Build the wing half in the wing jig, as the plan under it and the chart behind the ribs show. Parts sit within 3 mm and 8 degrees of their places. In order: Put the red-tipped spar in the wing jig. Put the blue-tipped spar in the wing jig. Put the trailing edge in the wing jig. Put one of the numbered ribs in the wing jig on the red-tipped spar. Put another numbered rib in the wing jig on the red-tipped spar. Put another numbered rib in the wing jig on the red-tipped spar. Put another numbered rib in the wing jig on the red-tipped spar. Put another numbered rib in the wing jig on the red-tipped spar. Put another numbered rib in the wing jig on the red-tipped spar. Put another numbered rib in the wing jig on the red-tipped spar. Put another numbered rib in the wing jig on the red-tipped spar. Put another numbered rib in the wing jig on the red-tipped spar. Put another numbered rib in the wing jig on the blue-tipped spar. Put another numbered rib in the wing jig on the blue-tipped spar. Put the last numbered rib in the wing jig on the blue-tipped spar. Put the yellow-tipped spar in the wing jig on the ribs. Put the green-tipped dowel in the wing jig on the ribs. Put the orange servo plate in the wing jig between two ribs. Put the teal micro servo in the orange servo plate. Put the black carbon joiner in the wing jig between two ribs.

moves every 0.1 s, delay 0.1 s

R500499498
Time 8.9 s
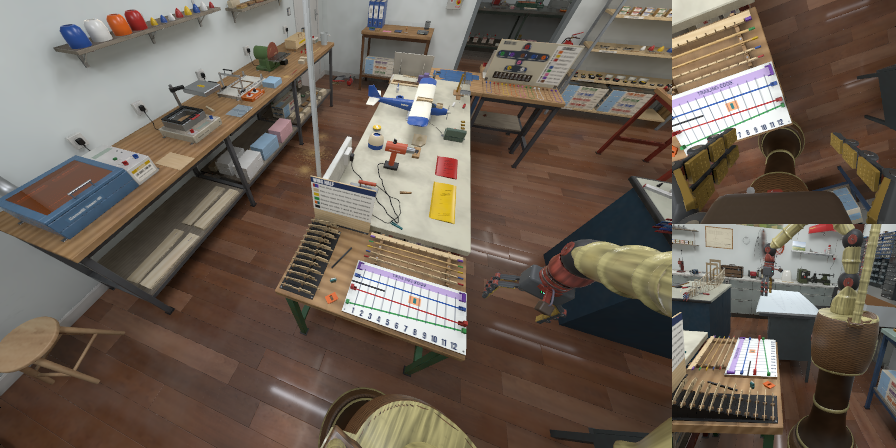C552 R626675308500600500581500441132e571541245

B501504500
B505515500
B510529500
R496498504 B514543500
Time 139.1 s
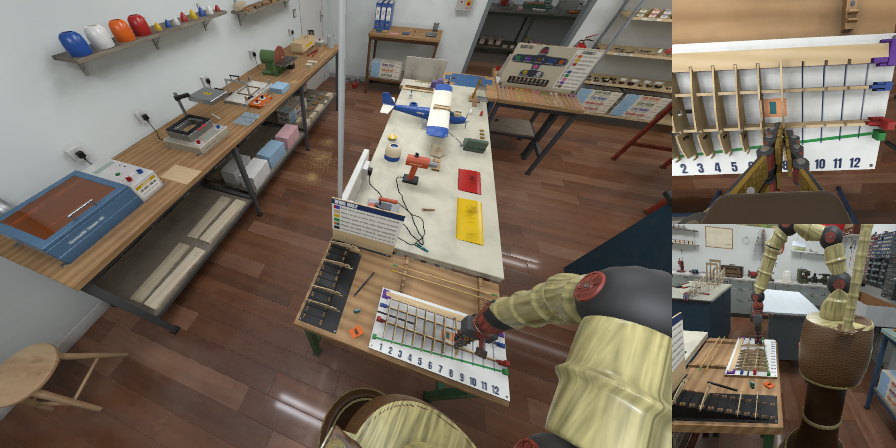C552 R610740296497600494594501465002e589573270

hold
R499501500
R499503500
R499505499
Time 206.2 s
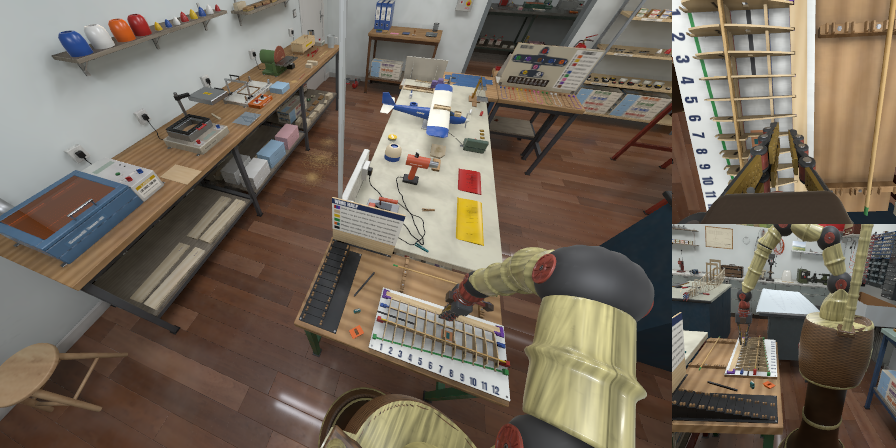C552 R606737324500600499534501594015e581576280

R518498550
R518498550
R518499550
R518500549
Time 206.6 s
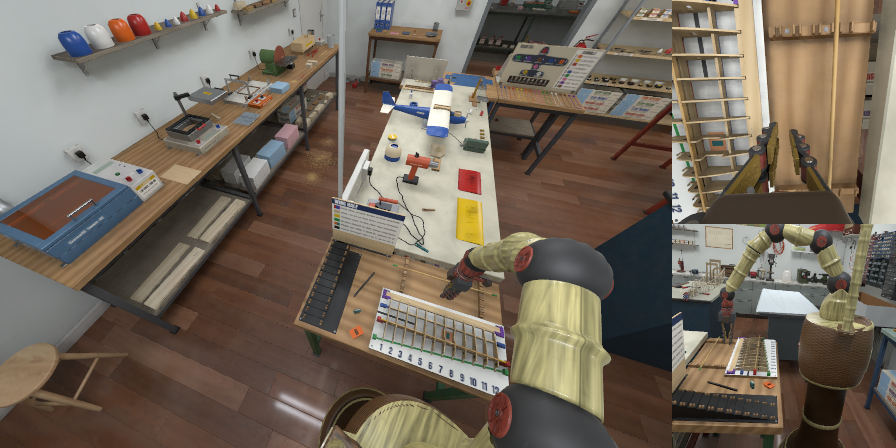C552 R613737346500600499534501594017e584584289

R515504541501501500500
R512508531
R507509517
R503508505
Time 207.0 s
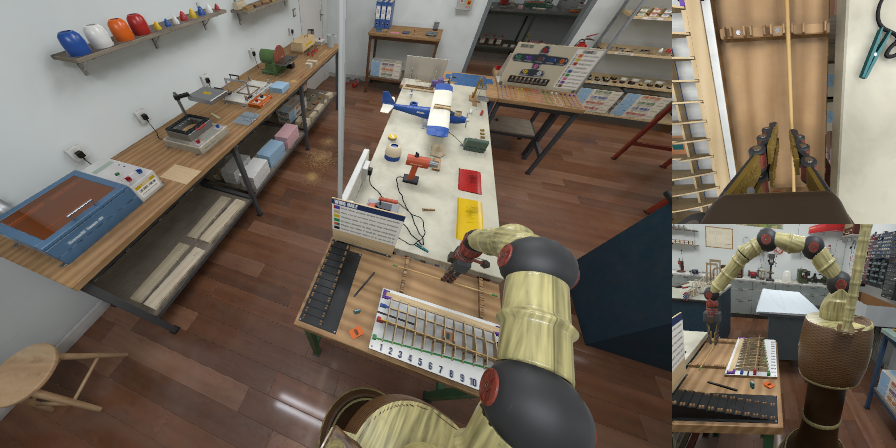C552 R620740363499600499535502594017e586595297

R500504499
hold
hold
hold
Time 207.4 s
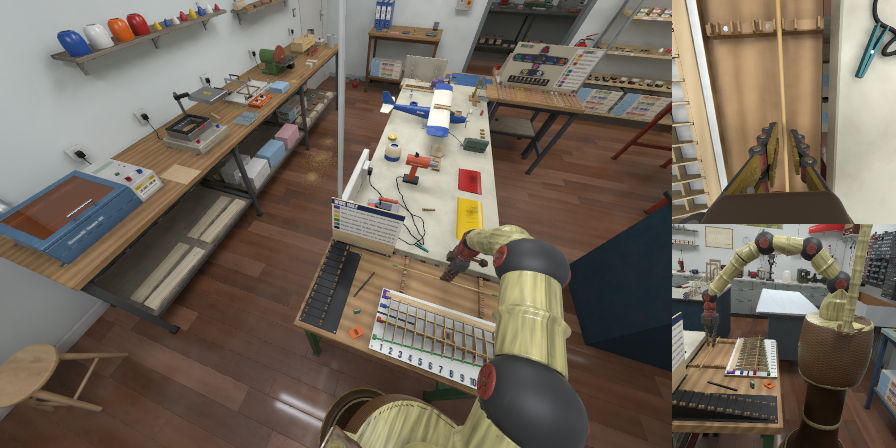C552 R620742365500600499535501594017e587598298

R500503499
R500508499
R500514498500499500500
R501517498
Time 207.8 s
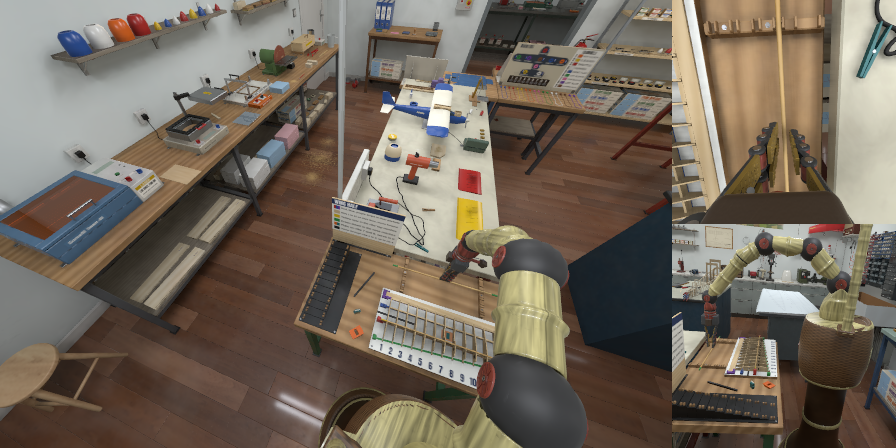C552 R620744365500600499535501594017e587600299

R501514498
R500507498
R500501498
hold
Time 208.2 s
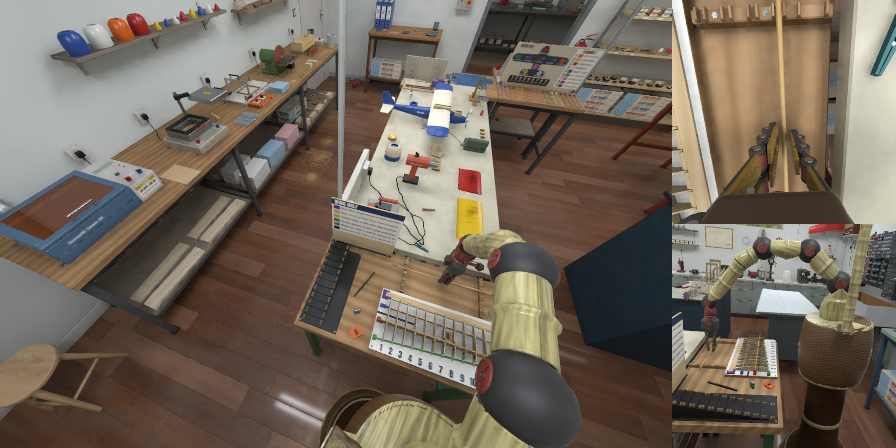C552 R620751365500600499534501594017e587604300

R500498499500500500483
hold
hold
hold
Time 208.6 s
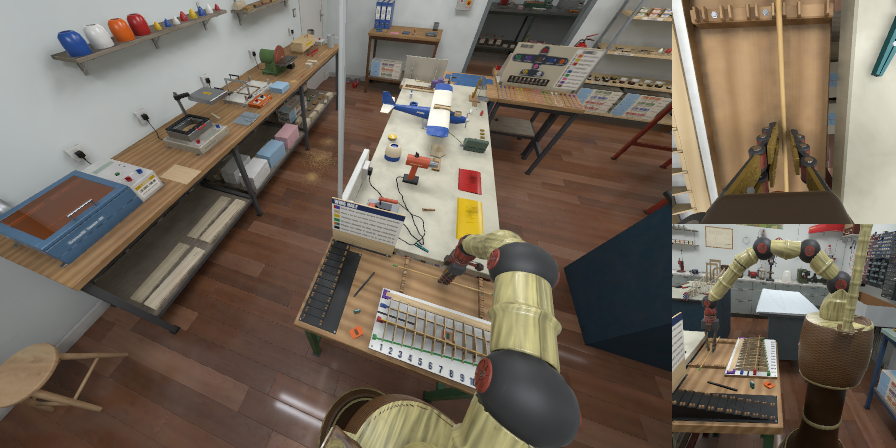C552 R621751365500600499534501594016e588605300

hold
hold
hold
R500498498
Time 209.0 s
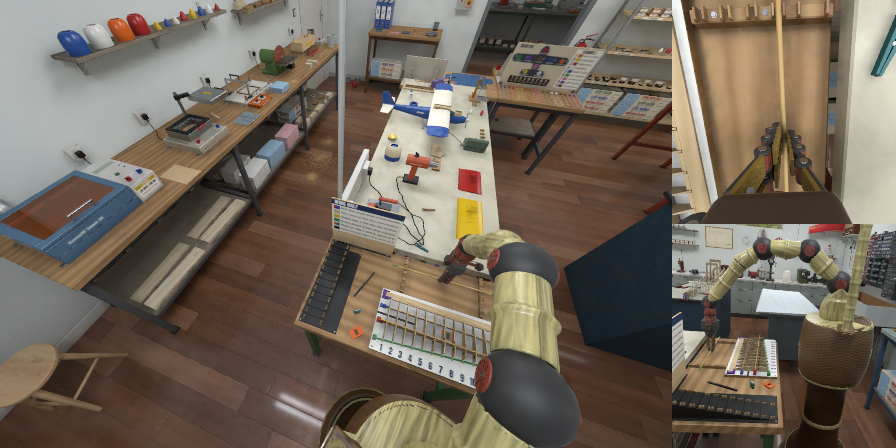C552 R620751365500600499534501594007e588605300

hold
hold
R500492499
R500486498
R500482498
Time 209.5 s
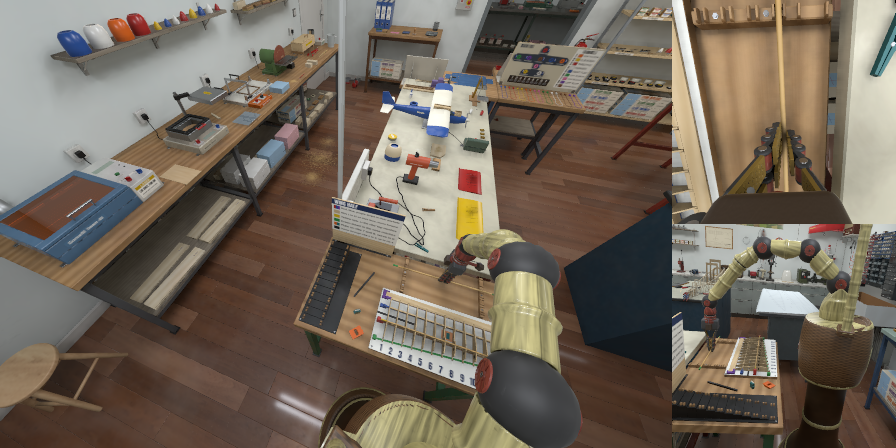C552 R620748365500600499534501594007e587602299

R499482495
R496479487
R492479476500499500500
R487485461
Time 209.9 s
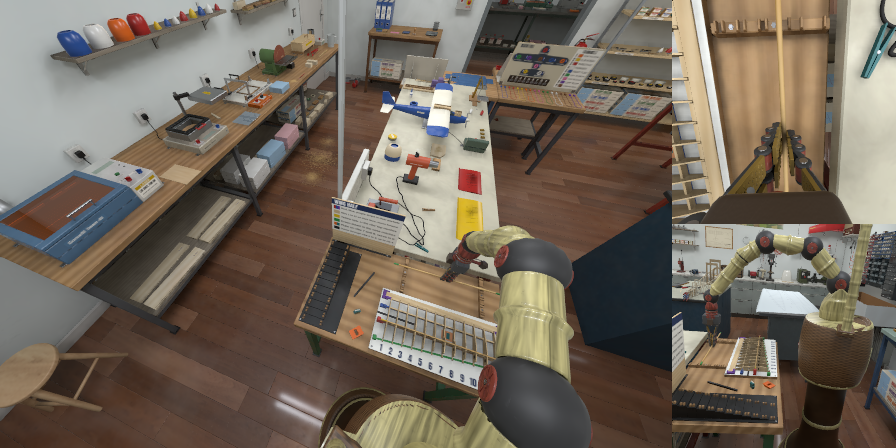C552 R619742362500600500534500594007e586597297

R484492451500498501500
R482497446
R482498446500498500500
R482498447499498500500
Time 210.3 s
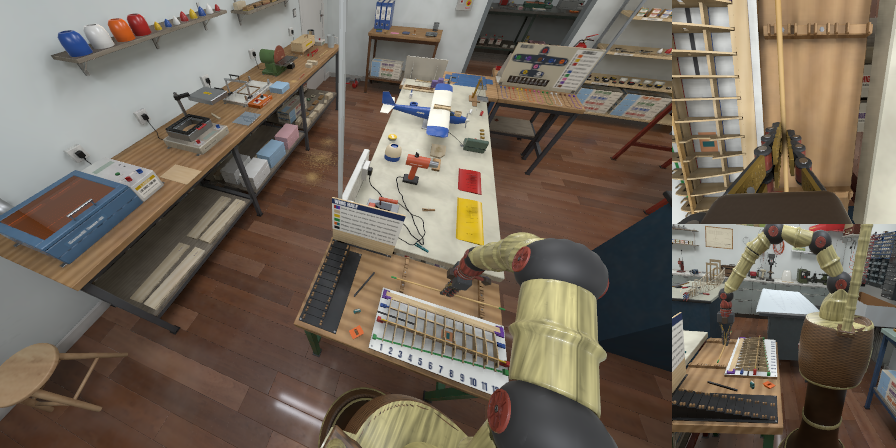C552 R612739343500600501532500595007e584585289

R481498447499498500500
R481498447
R482498446499498500500
R482498445499498501500
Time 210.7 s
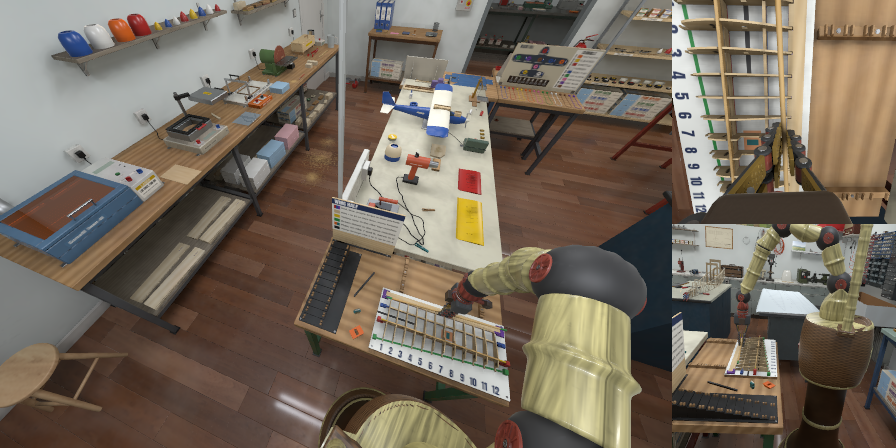C552 R604739321500600500530499596007e581576280

R482498446499498501500
R482499447
R483500450499498500500
R486505459
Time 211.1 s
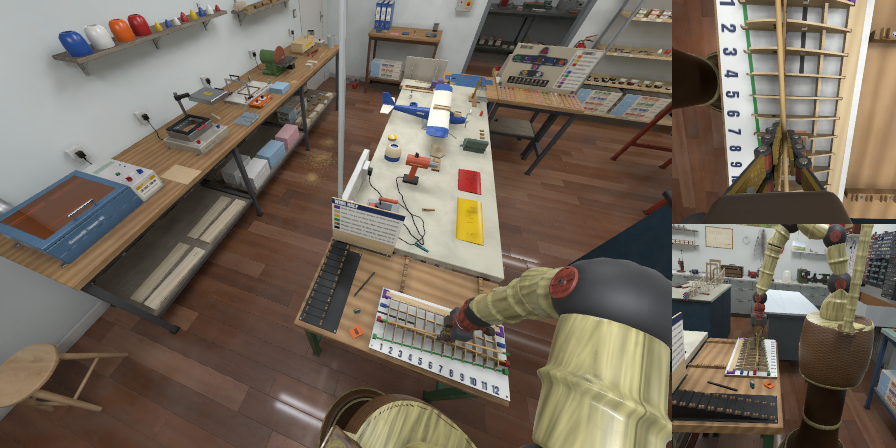C552 R597739299500600500527500596007e580570272

R490509471
R495511484
R499509494
R500505498
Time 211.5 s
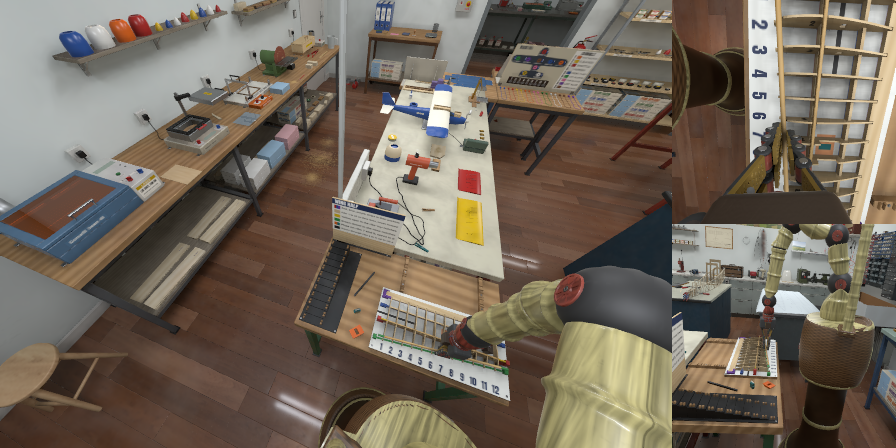C552 R593743290500600499526501597007e580571270

hold
hold
hold
R500500499
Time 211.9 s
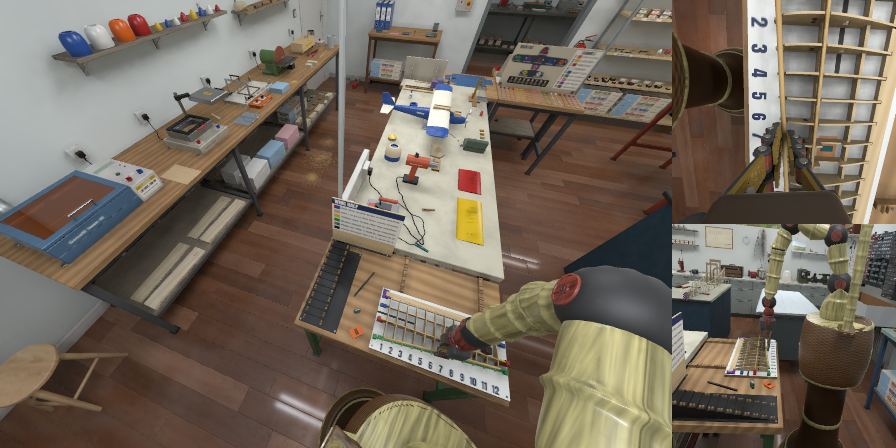C552 R593744289500600499526501597007e581572270

R500503500
R500507499
R500509499
R500508499501499500500
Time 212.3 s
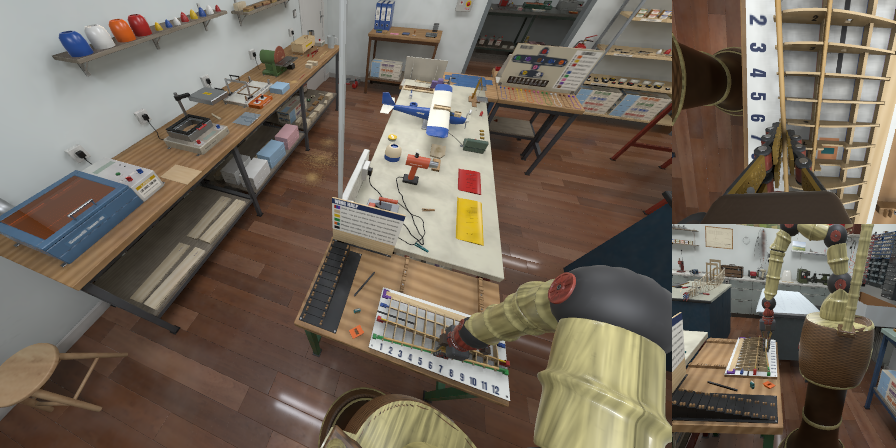C552 R593746289500600499526501597007e581574271

R500504499
R500501498
hold
hold
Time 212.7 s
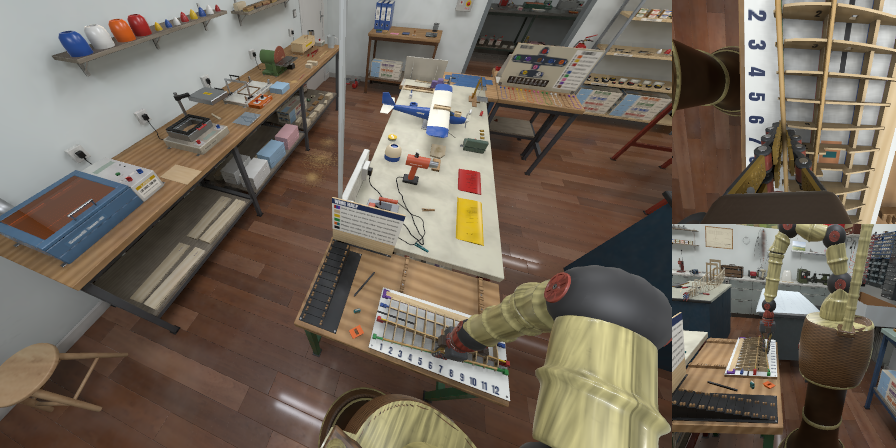C552 R593748289500600500525500597007e582576272

hold
R501499499500500500510
R501499499500500500509
hold
hold
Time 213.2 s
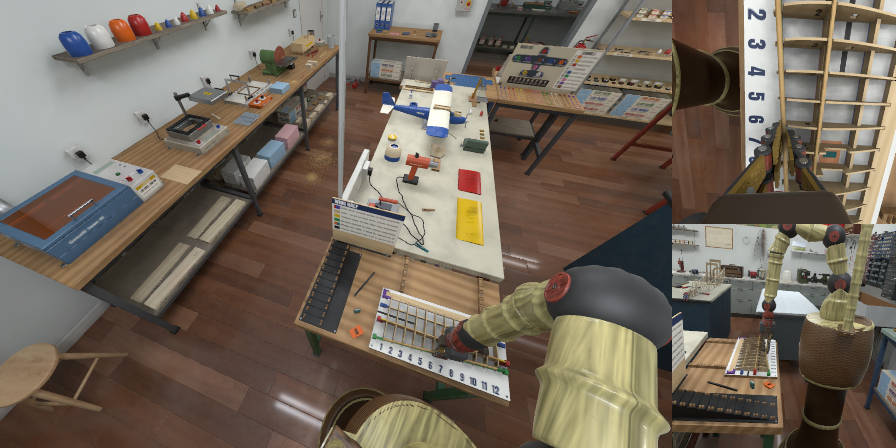C552 R593748290500600500525500597009e582576273

hold
hold
hold
hold
R500494498
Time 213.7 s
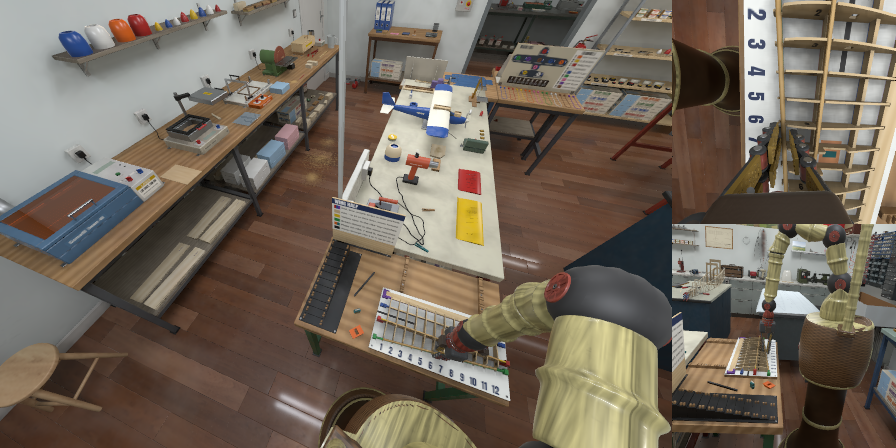C552 R593748290500600500525500597015e582576273

R499488499500501500500
R496478500500502500500
R490472501500503500540
R477475505500507500540
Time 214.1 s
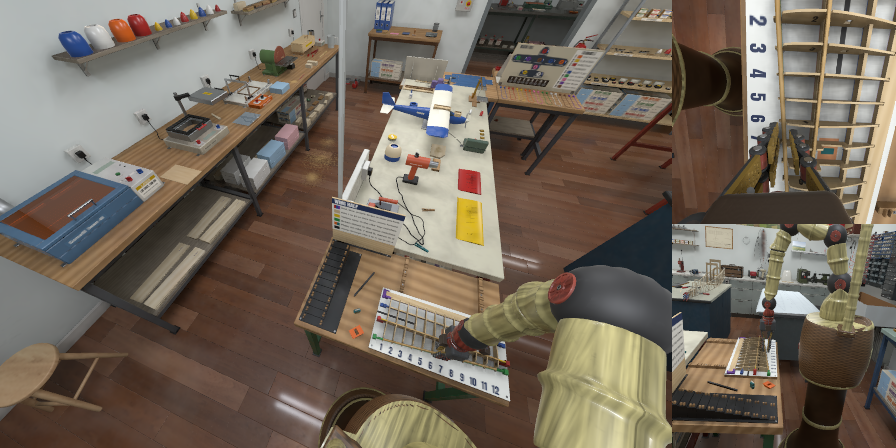C552 R592744289500600500526501596016e580572270

R463484509500512500540
R452492512500515500540
R447496514500517501540
R444499514500518501537
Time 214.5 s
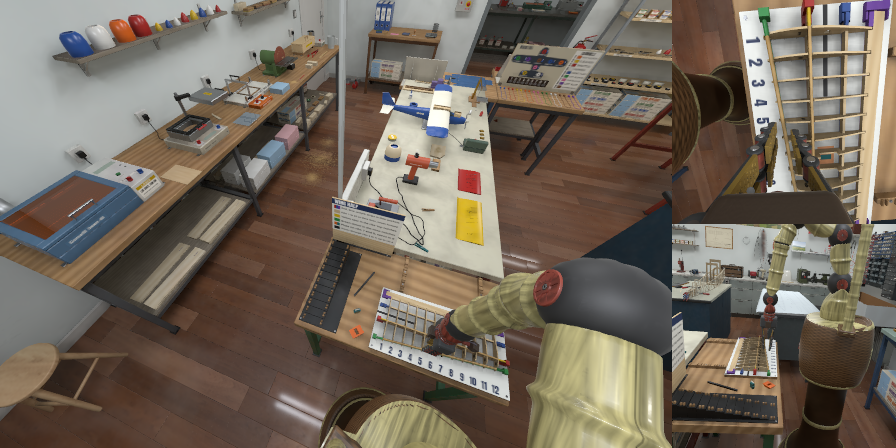C552 R576736294501600500543500590029e564566272

R444499514501518501500
R444499513501518501500
R445499513500518501500
R445499514500518502500
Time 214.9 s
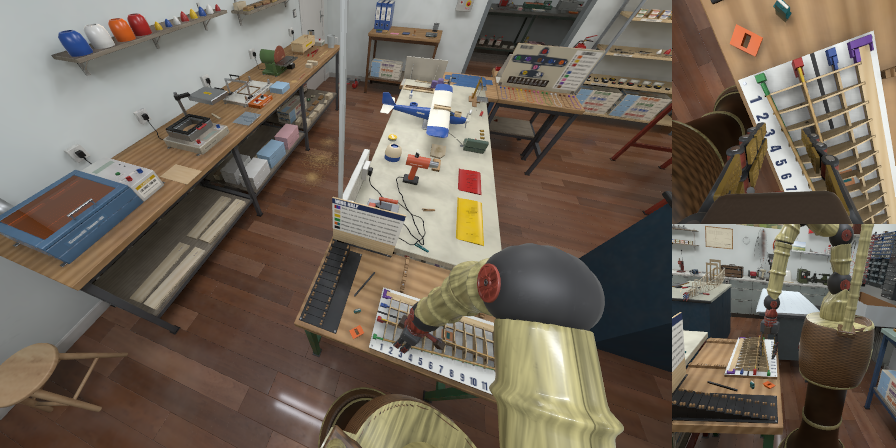C552 R554736300501600499565500576061e548566276

R444499514501518502500
R444499513501518501500
R446500513500518501500
R453505511500515502500
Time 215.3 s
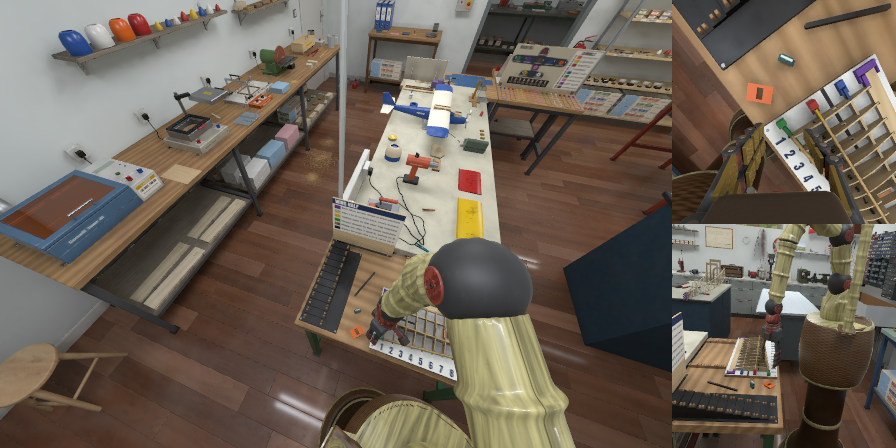C552 R531736307501600500582499557062e533567278

R464511509500511502500
R479519505500507501500
R491524502
R498522499
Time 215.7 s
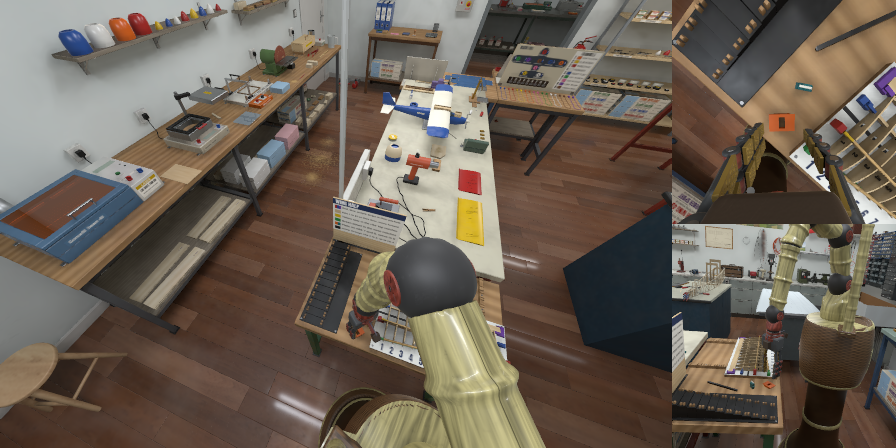C552 R519741310501600499590499545062e526572281

R500514499501500501500
R500506498
hold
hold
